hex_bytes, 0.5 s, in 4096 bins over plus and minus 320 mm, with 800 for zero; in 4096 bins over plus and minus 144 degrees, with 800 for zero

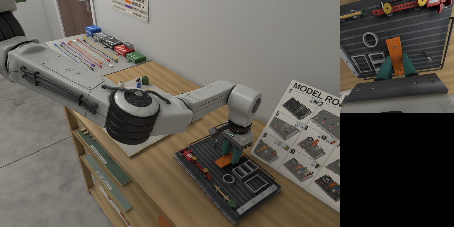R 223 594 557, 0 100 0, -55 0 83, 31. Base. Camera 649, 2 60 80, 100 -3 0

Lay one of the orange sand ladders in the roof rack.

7FE80183F800800800C88800800800
